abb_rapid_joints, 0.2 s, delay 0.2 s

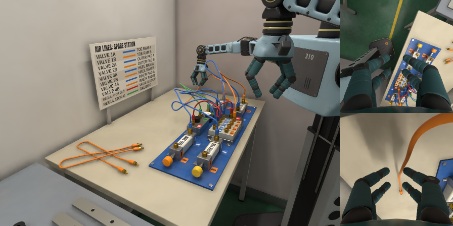R joints 106 93 -115 55 -75 81 4, 332 -693 98, 12 12 -98, -72 69 0, 27, tips 19 -21 131, 19 22 131, -19 21 131, -19 -21 131. L joints 120 59 -86 121 -60 107 51, 347 199 330, 0 0 -100, 96 -28 0, 26, tips 18 21 131, 19 -21 131, -19 -21 131, -19 21 131. Torso joints 737. Base. Camera 627 688 495, -6 -91 -40, -100 8 -2
T_ROB_R: MoveAbsJ [105.6,93.0,-114.9,55.0,-75.2,80.7,4.3], vmax, fine, tool0;
T_ROB_R: g_MoveTo 27.0;
T_ROB_R: Set_thumb [18.7,-21.3,130.9];
T_ROB_R: Set_index [18.6,21.8,131.0];
T_ROB_R: Set_middle [-18.6,21.0,131.0];
T_ROB_R: Set_ring [-18.6,-21.1,131.2];
T_ROB_L: MoveAbsJ [120.2,58.9,-85.7,121.4,-60.1,106.7,51.5], vmax, fine, tool0;
T_ROB_L: g_MoveTo 25.6;
T_ROB_L: Set_thumb [18.3,20.8,130.7];
T_ROB_L: Set_index [18.6,-21.0,131.0];
T_ROB_L: Set_middle [-18.6,-20.6,131.1];
T_ROB_L: Set_ring [-18.6,20.9,131.3];
Set_torso [737.2];
Set_base [0.0,0.0,0.0];

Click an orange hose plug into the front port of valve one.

T_ROB_R: MoveAbsJ [105.6,93.2,-114.8,55.6,-75.4,80.7,4.7], vmax, fine, tool0;
T_ROB_R: g_MoveTo 26.8;
T_ROB_R: Set_index [18.6,21.9,131.0];
T_ROB_R: Set_middle [-18.6,21.0,130.9];
T_ROB_R: Set_ring [-18.6,-21.4,131.5];
T_ROB_L: Set_index [18.6,-21.8,131.0];
T_ROB_L: Set_middle [-18.6,-20.4,131.1];
T_ROB_L: Set_ring [-18.6,21.1,131.3];
Set_base [-0.1,-0.1,0.0];
